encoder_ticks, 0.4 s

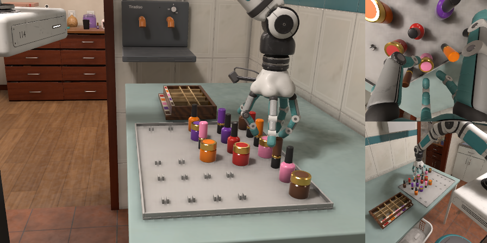R joints -4 61 73 0 46 -9, 709 49 73, 0 0 -100, 97 23 0, 49, tips 0 -32 146, 112 -37 130, 19 26 147, -19 26 146, -113 -37 129. Torso joints 858. Base. Camera 569 -847 394, -7 94 -33, 100 9 3
1999,2736,2876,2046,2577,1946,49,0,-32,146,112,-37,130,19,26,147,-19,26,146,-113,-37,129,858,0,0,2048

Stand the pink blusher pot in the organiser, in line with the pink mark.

1999,2757,2866,2046,2566,1946,48,0,-32,146,112,-36,130,19,26,147,-19,26,146,-113,-37,129,858,0,0,2048
